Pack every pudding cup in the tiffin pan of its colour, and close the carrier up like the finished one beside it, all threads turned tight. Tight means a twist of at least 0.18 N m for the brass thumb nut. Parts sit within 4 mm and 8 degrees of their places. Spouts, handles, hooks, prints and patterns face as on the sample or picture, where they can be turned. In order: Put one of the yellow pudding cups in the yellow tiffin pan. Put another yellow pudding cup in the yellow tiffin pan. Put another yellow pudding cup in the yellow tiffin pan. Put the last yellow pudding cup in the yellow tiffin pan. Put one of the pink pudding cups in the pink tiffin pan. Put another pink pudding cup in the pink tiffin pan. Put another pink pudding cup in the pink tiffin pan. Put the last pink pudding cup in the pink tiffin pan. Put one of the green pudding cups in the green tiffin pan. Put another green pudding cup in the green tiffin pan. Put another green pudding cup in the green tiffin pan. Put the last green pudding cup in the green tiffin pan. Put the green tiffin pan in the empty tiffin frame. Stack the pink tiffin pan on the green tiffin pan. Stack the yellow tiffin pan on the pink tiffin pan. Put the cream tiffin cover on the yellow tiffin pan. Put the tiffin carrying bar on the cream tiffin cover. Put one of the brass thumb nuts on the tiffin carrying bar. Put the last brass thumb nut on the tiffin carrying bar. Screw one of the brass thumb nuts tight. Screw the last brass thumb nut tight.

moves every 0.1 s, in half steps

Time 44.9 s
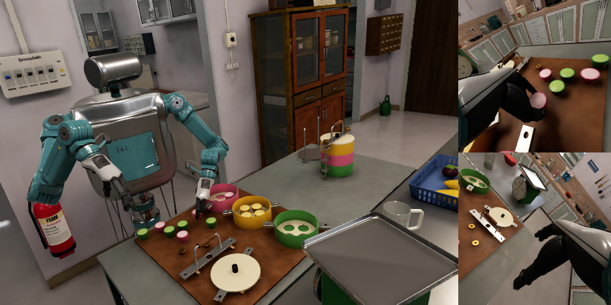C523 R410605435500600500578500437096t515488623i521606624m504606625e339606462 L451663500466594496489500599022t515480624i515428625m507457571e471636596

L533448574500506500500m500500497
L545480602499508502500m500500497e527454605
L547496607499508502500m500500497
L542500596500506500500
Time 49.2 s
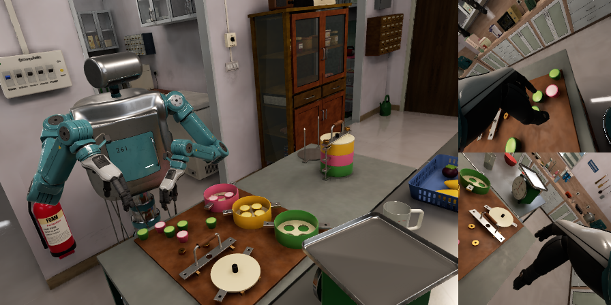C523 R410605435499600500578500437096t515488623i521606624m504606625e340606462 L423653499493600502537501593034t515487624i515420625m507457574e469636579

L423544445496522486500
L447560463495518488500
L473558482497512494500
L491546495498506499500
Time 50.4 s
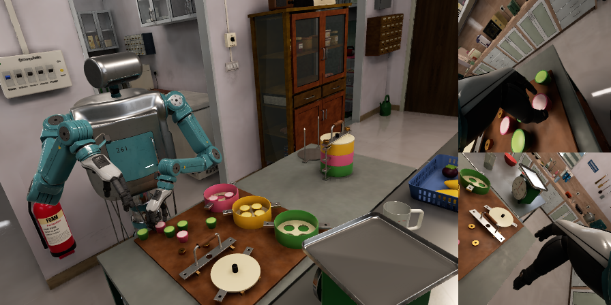C523 R410605435500600500578500437096t515488623i521606624m504606625e340606462 L414669492500600500548500588027t516483624i515425625m507456574e461640572

L502518501t500496500i500505500
L500510500i500505500
Lt500501500i499500500
Lt500497499i500503499
L500496500t500492499i501507499m500500497
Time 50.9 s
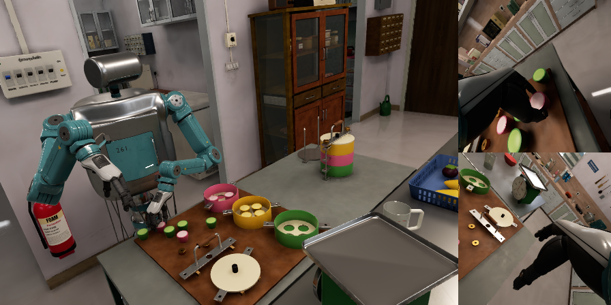C523 R410605435500600500578500437096t515488623i521606624m504606625e340606462 L414671492500600500548500588025t516481624i515427625m507456574e461640573

L500476500t500490498i501510498
L502452501500502500500m500500497
L515428511500512500500t500490499i501511498m500500497
L532416528500522500500m500500497
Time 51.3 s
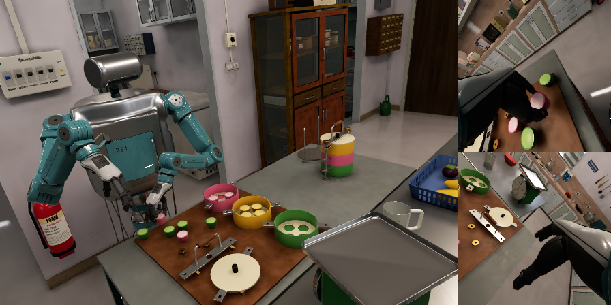C523 R410605435500600500578500437096t515488623i521606624m504606625e340606462 L416660494500600500553500585023t515480624i515429625m507456570e463638571

L562432554500532500500t501490499m500500497
L586458575502536501500t501489498i501510498m500500497e578460565
L598480586502538501500
L599494589502538501500m500500497
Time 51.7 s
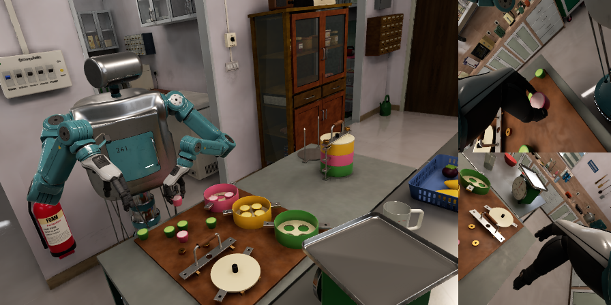C523 R410605435500600500578500438096t515488623i521606624m504606625e340606462 L433652509500600500573500569022t515480624i515429625m507456566e479629582

L599500589500538500500
L601502590500538500500
L603502589502538501500m500499498
L600502587502536501500
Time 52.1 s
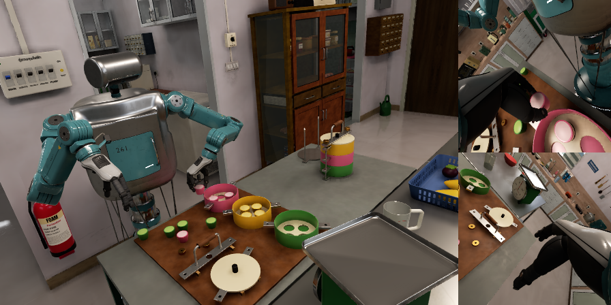C523 R410605435500600500578500437096t515488623i521606624m504606625e339606462 L454652528500600500589501546023t515480624i515429625m507456564e490615603

L592506580500534500500
L579512571501530498500
L558518552503524499500
L538520531503516499500
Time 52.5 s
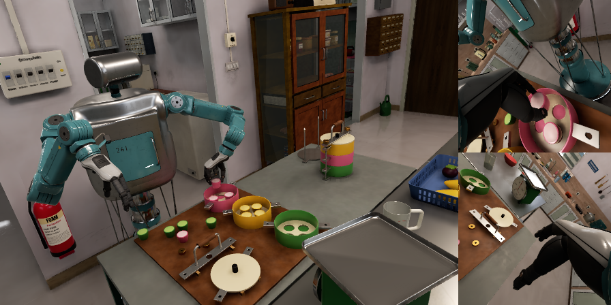C523 R410605435500600500578500437096t515488623i521606624m504606625e339606462 L469655541499600500596501528023t515480624i515429625m507455563e493604614

L517514514
L506506506
hold
hold
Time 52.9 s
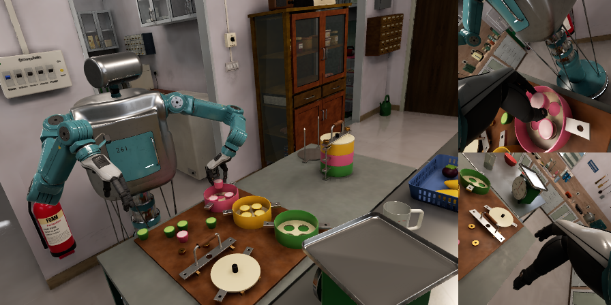C523 R410605435500600500578500437096t515488623i521606624m504606625e340606462 L471656542500600500597500526023t515480624i515429625m507455563e493604615

L498524499
L498546499
L498556499
L497552501
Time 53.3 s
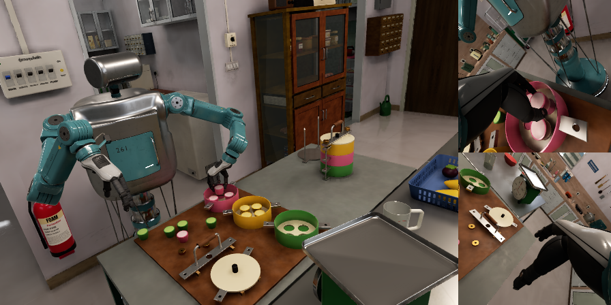C523 R410605435500600500578500437096t515488623i521606624m504606625e340606462 L470664542500600500597500526023t515480624i515429625m507455563e491607614

L499540502
L500526500
L500514500
hold
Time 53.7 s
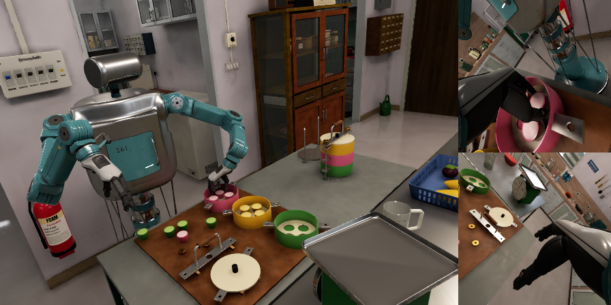C523 R410605435500600500578500437096t515488623i521606624m504606625e340606462 L470670542500600500597500526023t515480624i515429625m507455563e490610614

hold
L500498500t500492499i501507499
L500496500t500497500i500503500
L500492500t500501500i500499500
L500488500t500501500i500499500
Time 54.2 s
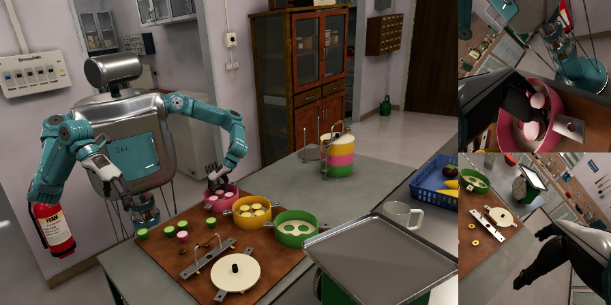C523 R410605435500600500578500437096t515488623i521606624m504606625e340606462 L470669542500600500597500526024t515481624i514428626m507455563e490610614

L500470500t500502500i500498500
L497454494t500502500i500498500
L484454463t500505500i500494500m500501502
L466464427i500494500m500501506
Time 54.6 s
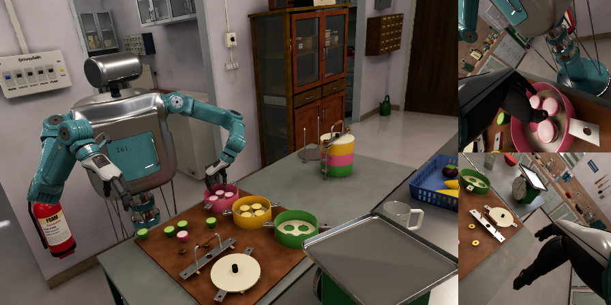C523 R410605435499600500578500437096t515488623i521606624m504606625e340606462 L468661537500600500597500526030t515484624i515423625m507456564e491609612

L454480400m500502507
L449492388m500501507
L446496384m500500505
L445498386498498499500m500499504
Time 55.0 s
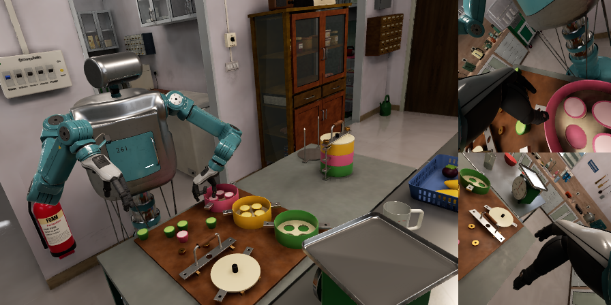C523 R410605435499600500578500437096t515488623i521606624m504606625e340606462 L457659514500600501597500526033t515486624i514420625m507457572e488620589

L445500386
L445500386
L445502386
L447504387
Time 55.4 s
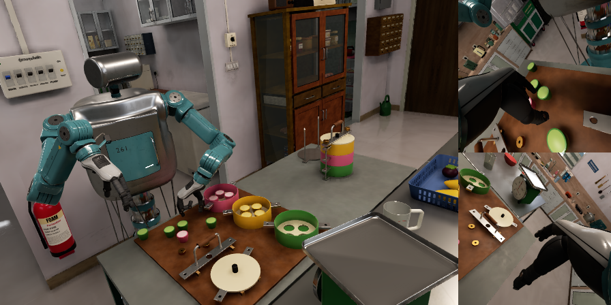C523 R410605435499600500578500437096t515488623i521606624m504606625e340606462 L447659492500600501596500527033t515487624i514420625m507456574e479623564

L454512400497498501500
L462522418
L478532450498498499500
L491536479
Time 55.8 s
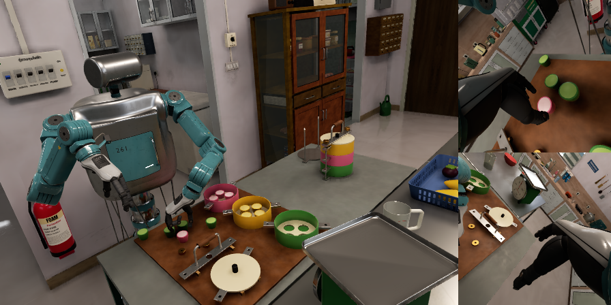C523 R410605435499600500578500437096t515488623i521606624m504606625e340606462 L439664475500600501596500528033t515487624i514420625m507456574e469620548

L500526496
hold
hold
L500500500
L500502500t500497500i500503500
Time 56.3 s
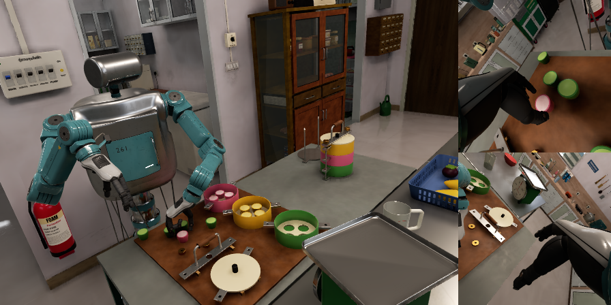C523 R410605435500600500578500437096t515488623i521606624m504606625e340606462 L439666474500600500596500528033t515487624i514420625m507456574e468621548

L500512500t500495500i500505500
L500524500t500495500i500505500
L500524500t500495500i501506500
L500518500t500496500i501506500
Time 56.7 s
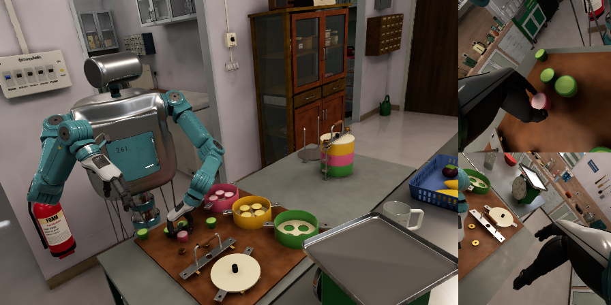C523 R410605435499600500578500437096t515488623i521606624m504606625e340606462 L439670474500600500596500528025t515481624i515427626m507456574e467622548

L500510500t500496500i500506500
Lt500498500i500502500
Lt501494499i501506499m500500499
L500498500t501490498i501510498m500500497
L500480500t501490498
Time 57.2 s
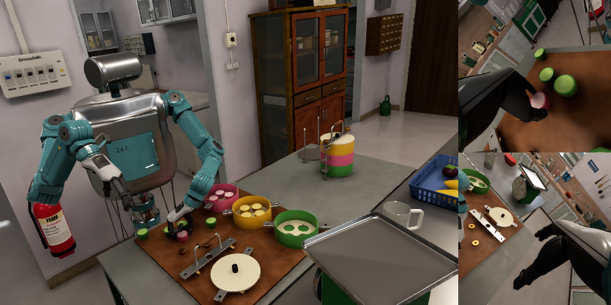C523 R410605435500600500578500437096t515488623i521606624m504606625e340606462 L438671475500600500596500528023t515480624i515428626m507456572e467622548

L502456504t501488498i501512498m500500497
L514436520m500500497
L532432541m500500497
L553448569m500500497
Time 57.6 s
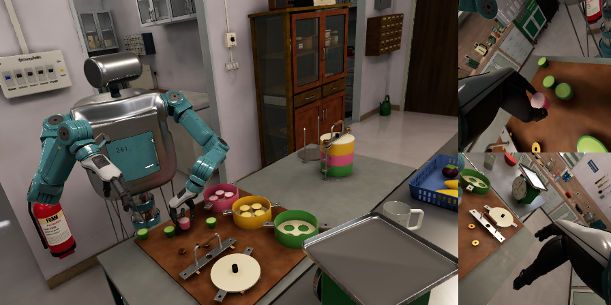C523 R410605435500600500578500437096t515488623i521606624m504606625e340606462 L442659479501600500596500528022t515480624i515429626m507456569e472621552

L567472592501502503500
L573490602m500500497
L574498604500502500500
L576502605m500500497
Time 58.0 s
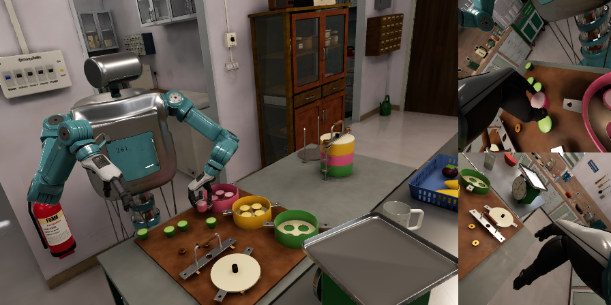C523 R410605435500600500578500437096t515488623i521606624m504606625e340606462 L458656502500600499596500527023t515480624i515429626m507456565e484621571

L575502603
L569502593502502501500
L558502579m500499498
L544500560
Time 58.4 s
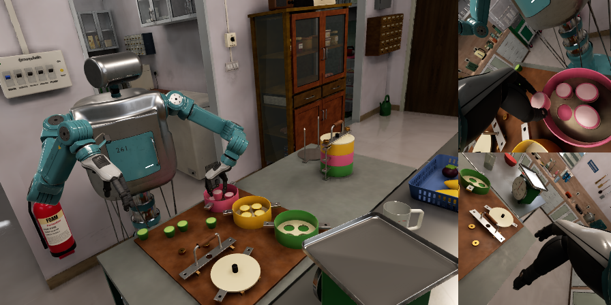C523 R410605435500600500578500437096t515488623i521606624m504606625e340606462 L472656521500600499597500526023t515480624i515429626m507456563e490617591

L531500543
L516500521
hold
L500500500
L500500500
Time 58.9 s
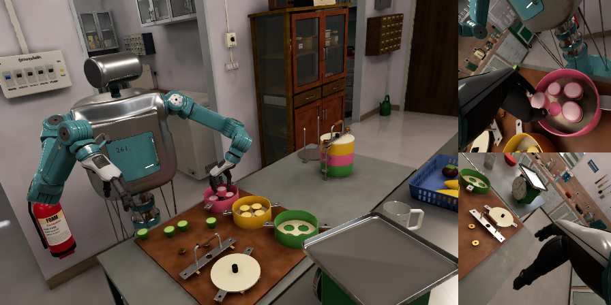C523 R410605435500600500578500437096t515488623i521606624m504606625e340606462 L475656525500600500597500526023t515480624i515429626m507455562e491615597

L500504500
L500524500
L500544500
L500552500
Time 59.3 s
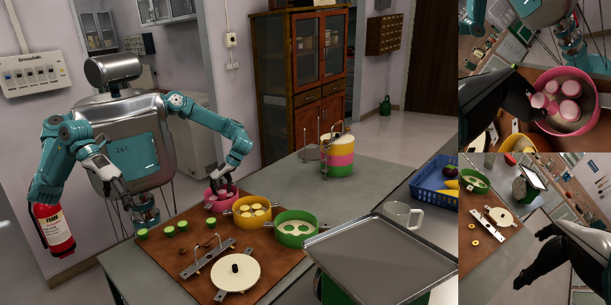C523 R410605435500600500578500437096t515488623i521606624m504606625e340606462 L475659525500600500597500526023t515480624i515429626m507455562e490616597

L500550500
L500540500
L500528500
L500514500
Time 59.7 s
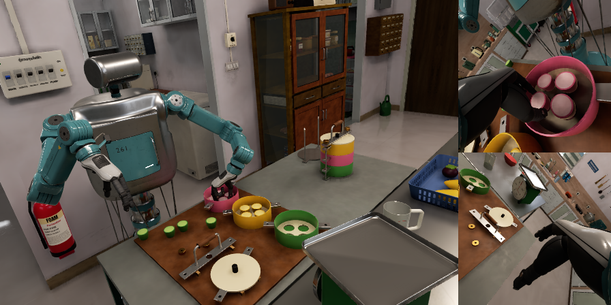C523 R410605435500600500578500437096t515488623i521606624m504606625e340606462 L475669525500600500597500526023t515480624i515429626m507455562e488619597

hold
hold
hold
Lt500491499i501509498
L500496500t500497500i500503500
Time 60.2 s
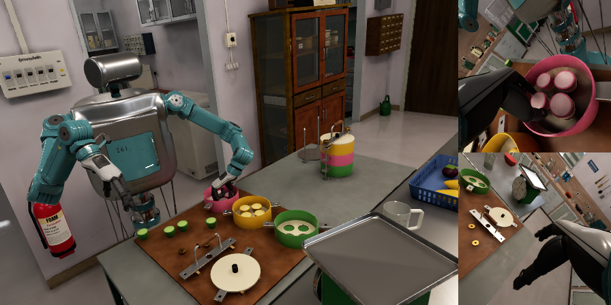C523 R410605435500600500578500437096t515488623i521606624m504606625e340606462 L475670525500600500597500526023t515480624i515429626m507455562e488619597

L500492500t500501500i500499500
L500486500t500501500i500498500
L500470500t500502500i500498500
L498450496t500502500i500498500
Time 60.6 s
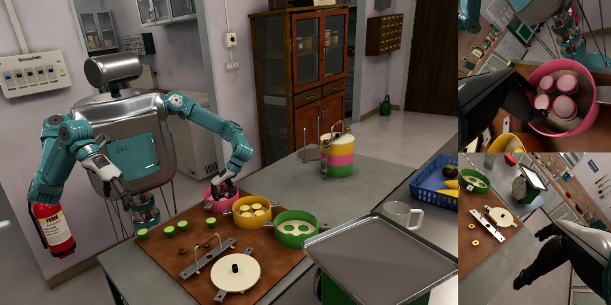C523 R410605435500600500578500437096t515488623i521606624m504606625e340606462 L475665525500600500597500526026t515482625i515426626m507455562e489618597

L482438483t500505500i500494500m500501503
L465440468500498500500t500505500i500493500m500501506
L459462463t500503500
L463484467m499500506
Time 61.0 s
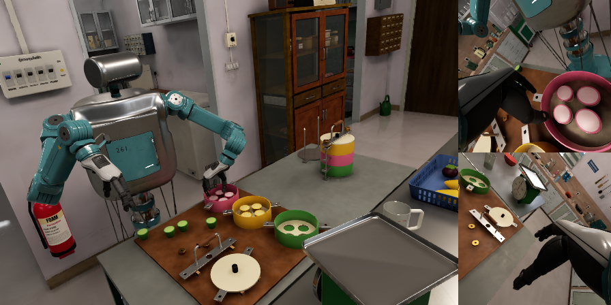C523 R410605435499600500578500437096t515488623i521606624m504606625e340606462 L469655519500600500596500527033t515486625i515420626m507456567e490617592

L479496481m499500506
L492498493500498500500m500500505
Lm500500503
L500500500500500500500i500501500
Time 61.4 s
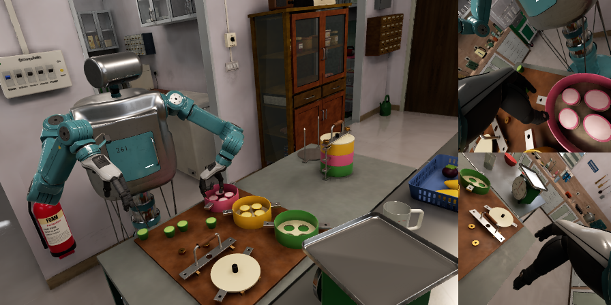C523 R410605435500600500578500437096t515488623i521606624m504606625e340606462 L466654517500600500596500528034t515487625i515419626m506457573e489618589

Lm500500501 B500500499
B504502489
B510503472
B516504456
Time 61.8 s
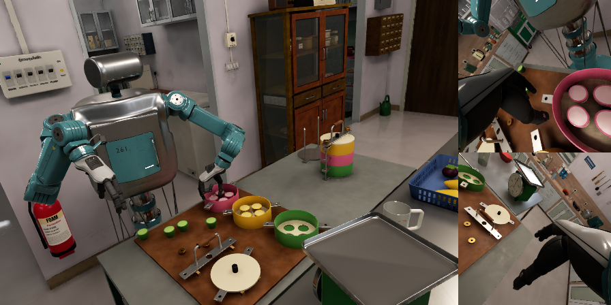C523 R404605431500600500574500433096t515488623i521606624m504606625e337606462 L465654510500600500598500522034t515487625i515420626m506457574e491618583

L502502497 B518505450
B517505455
B511503470
B504501488
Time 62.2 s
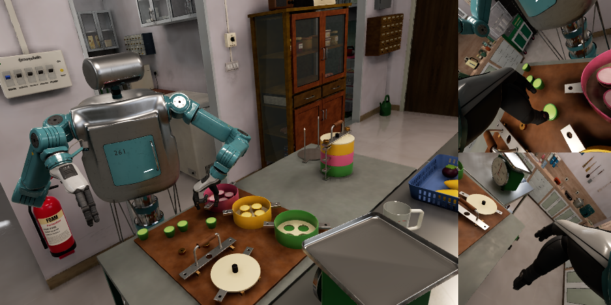C523 R392606422500600500566501425096t515488623i521606624m504606625e328606462 L462655494500600500599500510034t515487625i515420626m506457574e497618562

hold
hold
hold
hold
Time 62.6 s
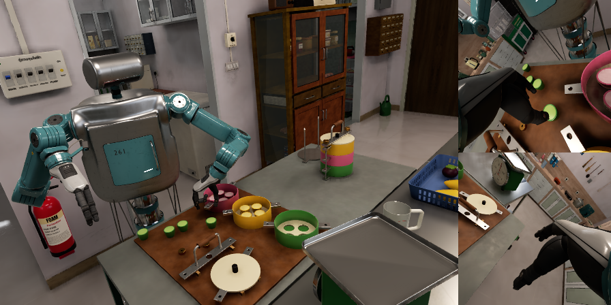C523 R392605423500600500566500425096t515488623i521606624m504606625e327606462 L462655494500600500599500511034t515487625i515420626m506457574e496618562

hold
hold
L468504496500498500500
L434508487
L402512483500496500500
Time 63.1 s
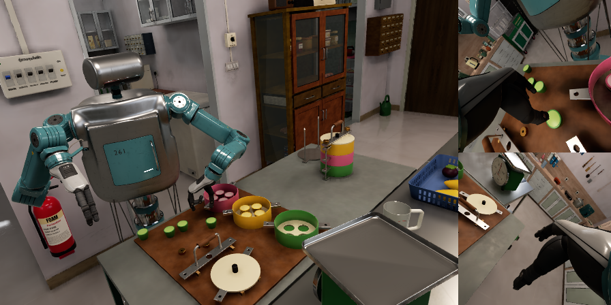C523 R392605423499600500566500425096t515488623i521606624m504606625e327606462 L455655493500600500599500512034t515487625i515420626m506457574e494620560

L383514479500496500500
L370516478500494500500
L366516476499494502500
L366516476499494502500
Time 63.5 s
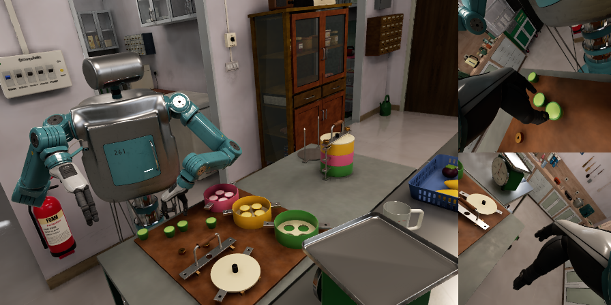C523 R392605423499600500566500425096t515488623i521606624m504606625e327606462 L429659489500600500599500515034t515487625i515420626m506457574e484628550

L370516478
L378516479500496500500
L395518482500494500500
L430524490
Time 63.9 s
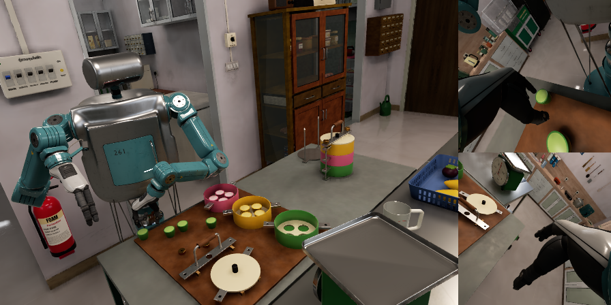C523 R392605423499600500566500425096t515488623i521606624m504606625e327606462 L403662484501600501598499519034t515487625i515420626m506457574e469633539

L465528496
L488518498
L498506499
hold
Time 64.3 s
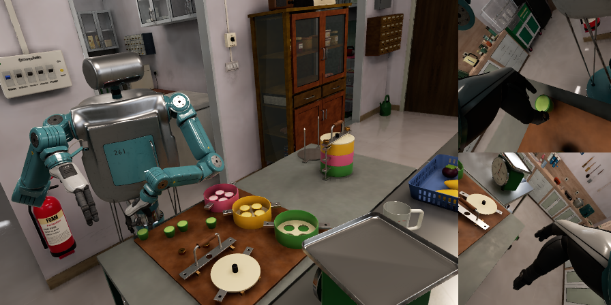C523 R392605423500600500566500425096t515488623i521606624m504606625e327606462 L398666483500600500598500519034t515487625i515420626m506457574e465635539

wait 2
L500500500
hold
L498500499
hold
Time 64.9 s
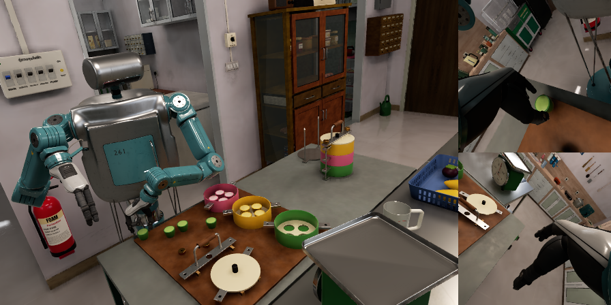C523 R392605423500600500566500425096t515488623i521606624m504606625e327606462 L398666483500600500598500519034t515487625i515420626m506457574e465635539

hold
hold
L502512501t500495500i500506500
L502524501
L500526500t500495500i500507500
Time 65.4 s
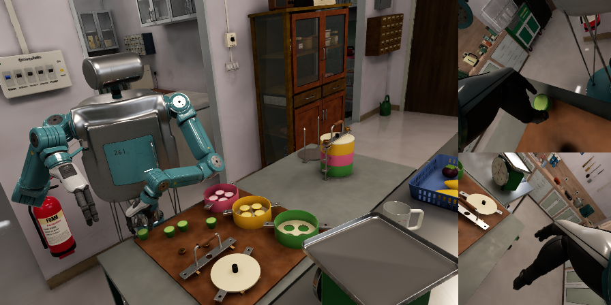C523 R392605423500600500566500425096t515488623i521606624m504606625e327606462 L399669483500600500598500519028t515484625i515424626m506457574e465635540

L500518500t500495500i500508500
L500510500t500496500i500508500
Lt500500499i500504499
Lt500495499i501507498m500500499
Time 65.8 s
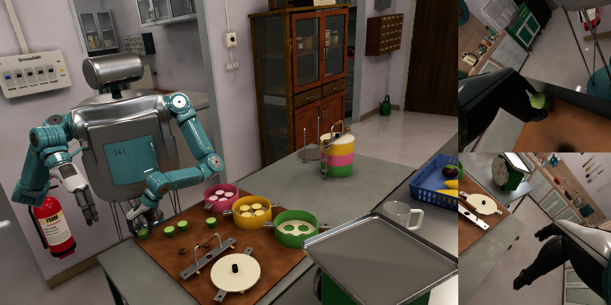C523 R392605423500600500566500425096t515488623i521606624m504606625e327606462 L398671483500600500598500519024t515481625i514429626m506457574e465636540

L500498500t501491498i502510497m500500497
L500476500t501488498i502511497
L503450499499498502500m500500497
L522426499499486502500i501510498m500500497
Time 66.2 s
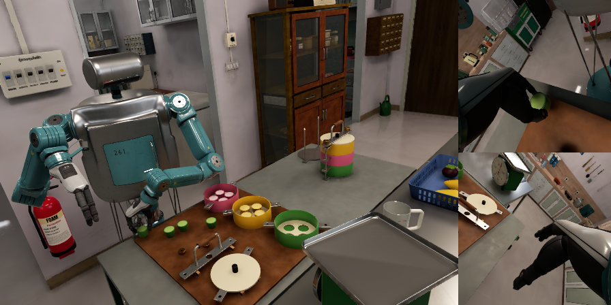C523 R392605423500600500566500425096t515488623i521606624m504606625e327606462 L399668483500600500598500520023t515481624i515430625m506456572e466635539

L549416496500472500500m500500497
L586432494500460500500m500500497e547488527
L617460493500456500500
L631484492500454500500i501511498m500500497
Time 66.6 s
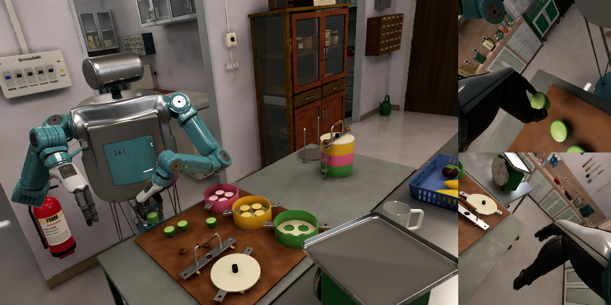C523 R392605423500600500566500425096t515488623i521606624m504606625e327606462 L415652482500600499590501545023t515481624i515430625m506456568e475632545

L634494491500454500500
L636500492501454498500m500500497
L636500492501456498500
L636500492500456500500
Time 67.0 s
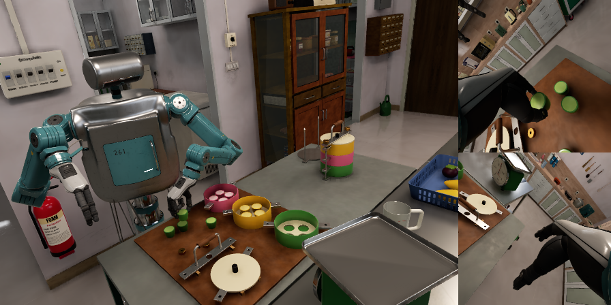C523 R392605423500600500566500425096t515488623i521606624m504606625e327606462 L441652481500600500573500569023t515481624i515430625m506456565e487627558

L634500491500454500500m500499498
L635502490501454498500
L635500490501454498500
L636500492500454500500
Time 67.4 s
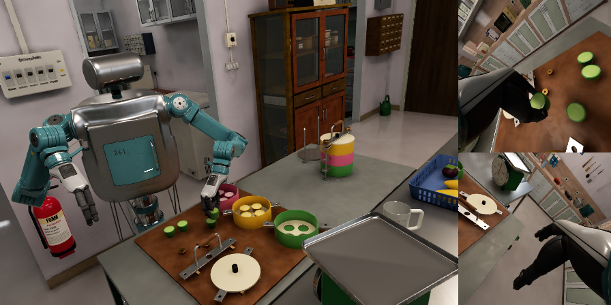C523 R392605423500600500566500425096t515488623i521606624m504606625e327606462 L469652479500600500546500589023t515481624i515430625m506455563e494622567

L636500492498454499500e512486519
L634500491499456497500
L634500491501456498500
L634500491500454500500
